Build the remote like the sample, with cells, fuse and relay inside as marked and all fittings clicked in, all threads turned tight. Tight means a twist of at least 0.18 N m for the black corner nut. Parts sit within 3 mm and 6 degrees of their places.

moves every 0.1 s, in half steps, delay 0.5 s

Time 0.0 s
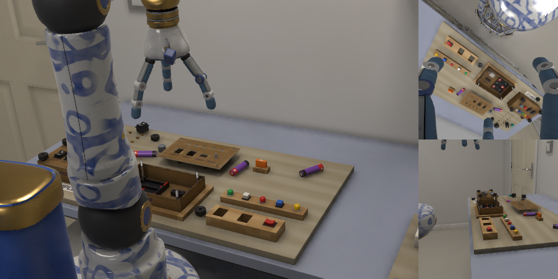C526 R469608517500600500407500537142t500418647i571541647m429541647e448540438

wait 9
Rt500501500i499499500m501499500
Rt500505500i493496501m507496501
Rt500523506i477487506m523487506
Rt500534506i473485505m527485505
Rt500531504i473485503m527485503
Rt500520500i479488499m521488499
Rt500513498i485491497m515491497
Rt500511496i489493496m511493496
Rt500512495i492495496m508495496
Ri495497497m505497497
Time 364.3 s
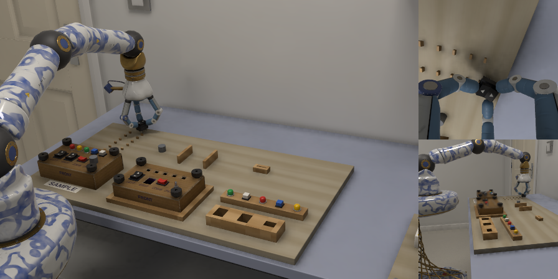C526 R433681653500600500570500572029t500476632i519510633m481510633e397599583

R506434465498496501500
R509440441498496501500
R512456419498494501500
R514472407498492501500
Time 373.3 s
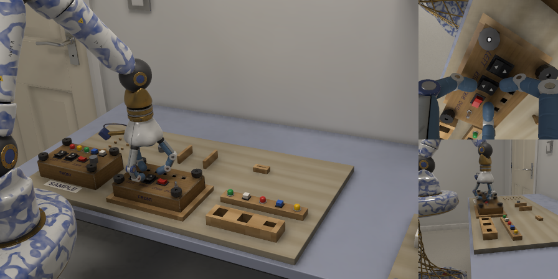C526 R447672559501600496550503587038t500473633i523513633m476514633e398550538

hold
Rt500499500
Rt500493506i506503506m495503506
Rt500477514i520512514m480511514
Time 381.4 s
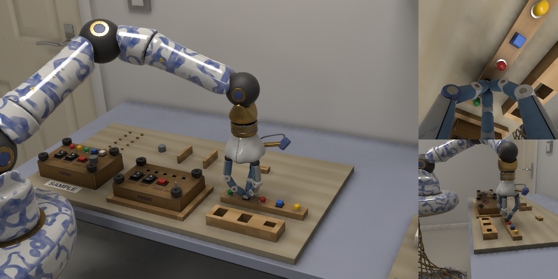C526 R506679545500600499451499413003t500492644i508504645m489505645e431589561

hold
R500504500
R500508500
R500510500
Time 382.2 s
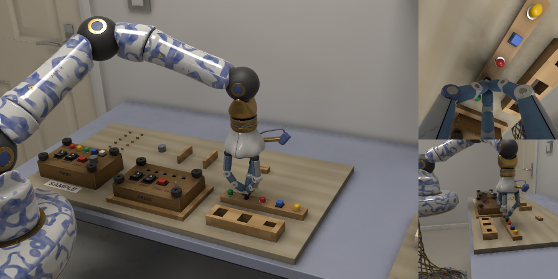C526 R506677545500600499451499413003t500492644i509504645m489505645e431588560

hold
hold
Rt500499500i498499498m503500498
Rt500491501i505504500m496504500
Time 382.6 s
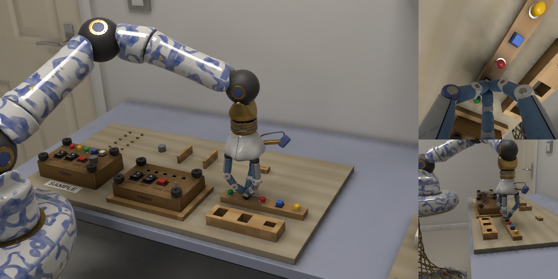C526 R506678545500600499451499413003t500492644i508504645m489505645e431588560

Rt500486502i511507501m491506501
Rt500487502i511507502m490506502
hold
Rm497502501
hold
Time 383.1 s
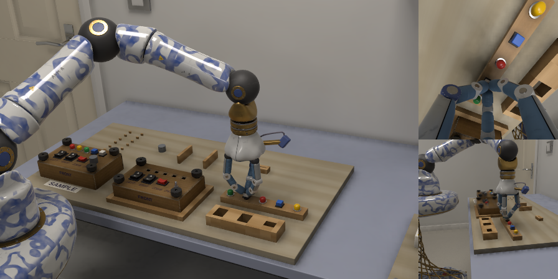C526 R506678545500600499451499413003t500491644i508504645m490505645e431589560

hold
hold
R500504500500498500500
R501510502
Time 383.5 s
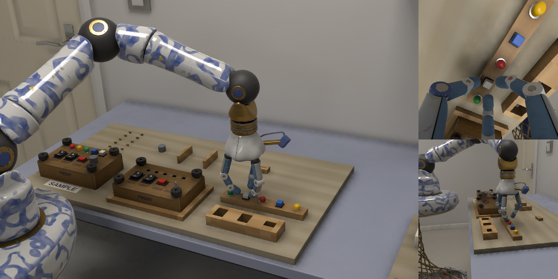C526 R506678545500600499451499413029t500477647i519511646m480511646e431589560

R501512502502498499500
R500512500e502510504
hold
hold
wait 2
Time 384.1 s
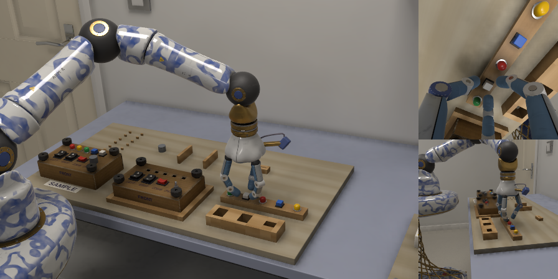C526 R506679545500600499452499412030t500477647i520511646m480511647e431589561

Rt500505500i496498500m504498500
hold
Rt500505500i496498500m504497500
Rt500505500i496498500m504497500
Rt500505500i496498500m504497500
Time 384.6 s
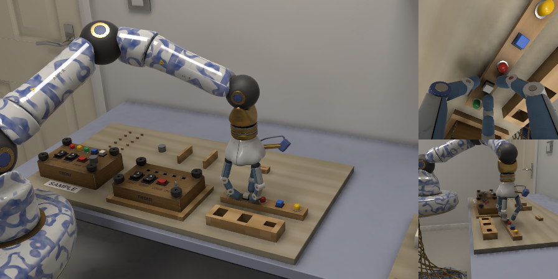C526 R506681545500600500452500412030t500477647i520511646m480511647e431590561

Rt500505500i496497500m505498500
Rt500505500i496497500m501500500
Rt500503500i500499500
Rt500504498i495497497m507496496
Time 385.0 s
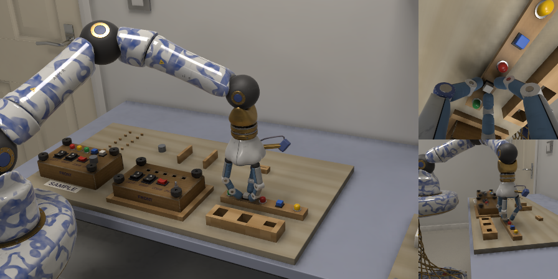C526 R506681545500600500452500412020t500482647i516509646m484509647e431590561

Rt500506496i491495494m513493493
Rt500506496i490495494
R500500500
Ri491497496m511494495
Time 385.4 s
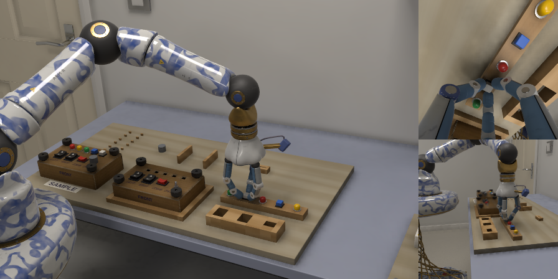C526 R506681545500600500452500412013t500487647i513507647m485508648e431590561

hold
hold
R500494500
R500488500
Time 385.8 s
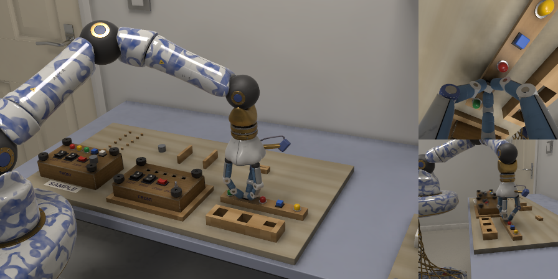C526 R506681545500600500452500412010t500489646i512506646m487507646e431590561

R500482500
R500480500
R500486500i490498495
hold
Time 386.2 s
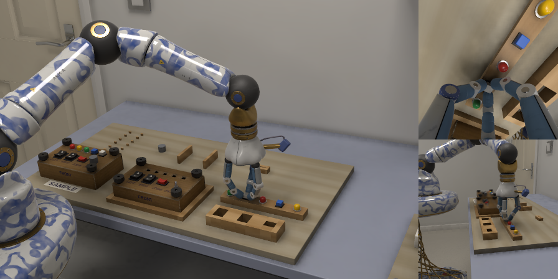C526 R506681545500600500452500412010t500489646i512506646m487507647e431590561

hold
hold
hold
R496470502500496500500
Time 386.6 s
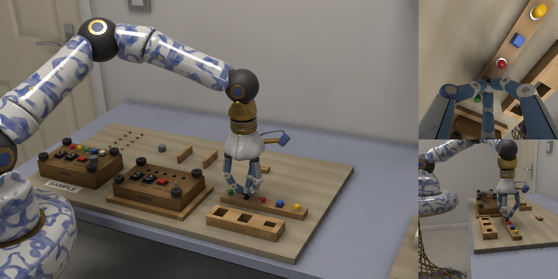C526 R506677545500600500452500412010t500489646i512506646m487507647e431588561

R490440503500486500500
R468432512498460501500
R444440523497434499500
R426462532497416499500t500506497i489497495m513494493e427438503
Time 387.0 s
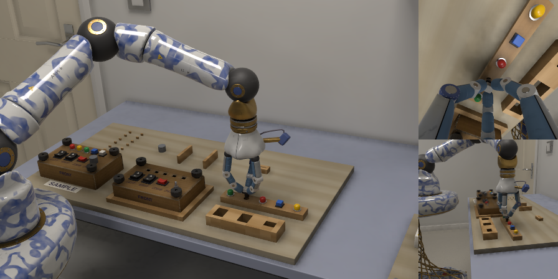C526 R506677545500600500452500412010t500489646i512507646m487507647e430588561

R417484535496404500500t500507497i488496494m515493492e425444499
R415496536496398500500t500508496i486495493m516493491e429446490
R414500534496398502500
R416500533495402503500
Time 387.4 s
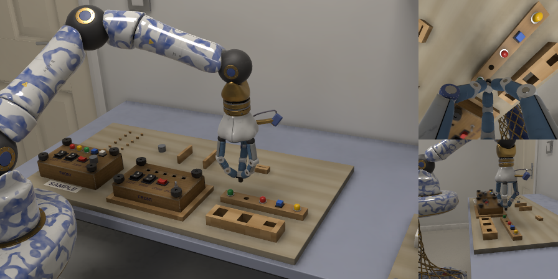C526 R501665547500600499472500404010t500489646i512507646m487507647e426581560

R424504531495408503500
R445518525496434502500
R469532514498462501500
R488524507498484501500t500506497i488497494m514494493
